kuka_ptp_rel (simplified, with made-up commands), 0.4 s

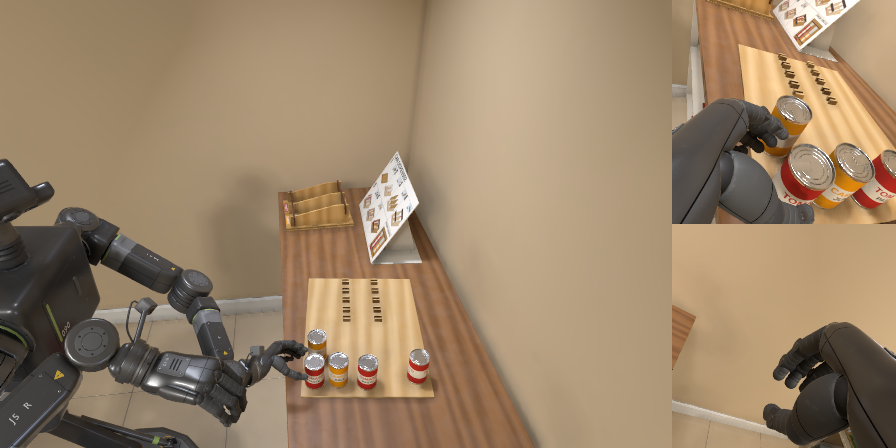R joints 134 73 -105 124 60 -74 64, 478 -327 1197, 41 -7 -91, 89 -16 42, 24, tips 16 27 124, 21 67 125, 4 66 125, -13 67 121, -28 69 109. L joints 57 -5 -80 64 -10 -106 172, 594 9 869, 86 1 -52, 1 -100 0, 69, tips 15 -5 124, 21 -89 126, 4 -89 125, -12 -90 122, -27 -89 109. Torso joints 295. Base. Camera 613 -778 1843, 7 83 -56, 100 -8 1

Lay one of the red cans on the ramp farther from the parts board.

R: PTP_REL {A1 0.13, A2 -0.02, A3 0.10, A4 -0.07, A5 0.16, A6 -0.09, A7 -0.12}
R: GRIP(24.3)
L: PTP_REL {A1 -1.66, A2 -3.10, A3 2.31, A4 -9.36, A5 -3.15, A6 6.71, A7 0.33}
L: GRIP(69.5)
SET_torso({t1 -1.0})
